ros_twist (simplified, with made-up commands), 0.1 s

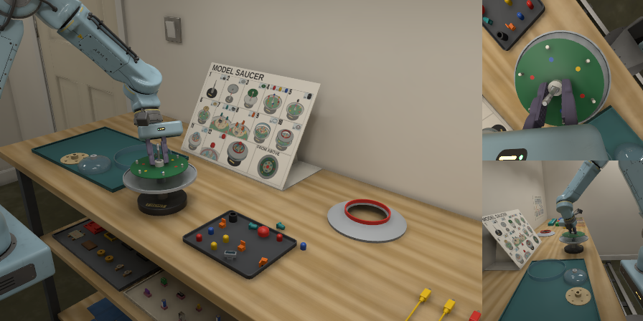R 435 -180 122, -23 -44 -87, -88 47 -1, 21. Base. Camera -129 -993 552, 67 62 -41, 68 -73 0

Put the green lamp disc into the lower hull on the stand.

twist: {linear: {x: -0.001, y: 0.000, z: -0.074}, angular: {x: 0.00, y: 0.00, z: 0.00}}
gripper: {position: 0.000}
cmd_vel: {linear: {x: 0.000, y: 0.000}, angular: {z: 0.00}}
